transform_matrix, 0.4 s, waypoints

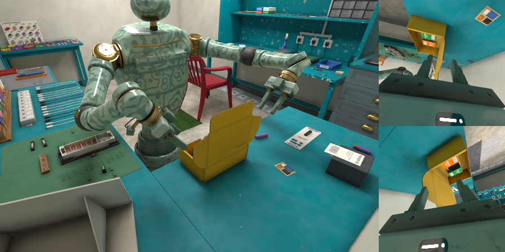R 586 -196 189, 15 62 -77, -95 31 6, 70. L 642 177 207, 1 -69 -73, 100 0 1, 44. Base. Camera 1046 -492 578, -69 50 -53, 59 81 -1
right matrix: -0.278 -0.949 0.149 0.586 -0.724 0.308 0.617 -0.196 -0.632 0.064 -0.773 0.189; gripper: 0.070
left matrix: 0.003 1.000 0.009 0.642 0.725 0.004 -0.689 0.177 -0.689 0.009 -0.725 0.207; gripper: 0.044
base: 0.000 0.000 0.000

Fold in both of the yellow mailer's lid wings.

right matrix: -0.013 -1.000 0.005 0.634 -0.725 0.013 0.689 -0.227 -0.689 0.006 -0.725 0.206
left matrix: 0.003 1.000 0.008 0.642 0.725 0.003 -0.689 0.177 -0.689 0.008 -0.725 0.207
